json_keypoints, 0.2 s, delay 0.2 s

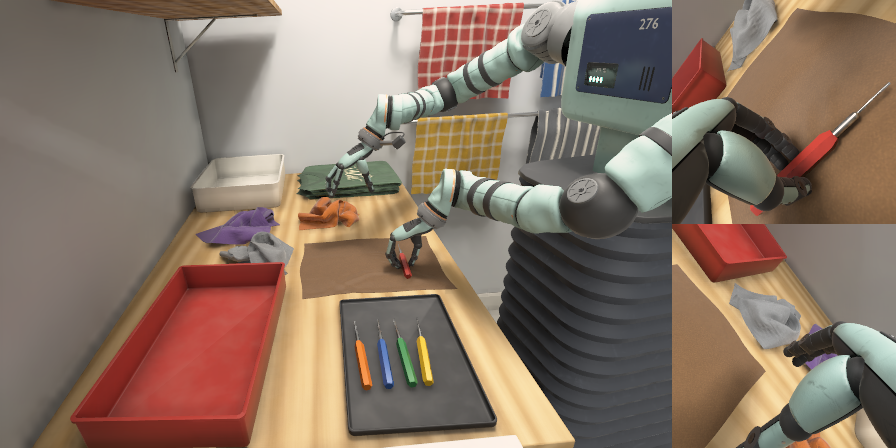R 488 -276 926, 0 0 -100, 100 0 0, 81, tips 13 -10 103, 18 89 104, 3 90 105. L 402 -134 795, 0 0 -100, -98 18 0, 17, tips 12 -24 104, 17 -53 105, 3 -54 105. Base. Camera 678 592 1258, -15 -89 -43, -98 19 -5
{"right": {"points": [488.0, -276.1, 1046.1, 437.5, -276.0, 926.2, 538.1, -275.9, 926.0], "thumb": [12.6, -10.3, 103.3], "index": [17.8, 89.0, 104.3], "middle": [3.4, 89.6, 105.3]}, "left": {"points": [401.8, -134.1, 914.9, 383.6, -130.6, 794.9, 420.1, -137.3, 794.9], "thumb": [11.8, -23.7, 104.5], "index": [17.4, -53.3, 105.4], "middle": [3.0, -53.6, 105.5]}, "base": [0.0, 0.0, 0.000]}

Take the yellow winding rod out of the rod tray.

{"right": {"points": [488.0, -275.9, 1046.1, 437.5, -276.0, 926.2, 538.1, -275.9, 926.0]}, "left": {"points": [401.8, -134.1, 914.8, 380.3, -130.0, 794.8, 423.5, -138.0, 794.9], "thumb": [12.8, -20.7, 104.5], "index": [17.4, -56.6, 105.4], "middle": [3.0, -57.8, 105.4]}}
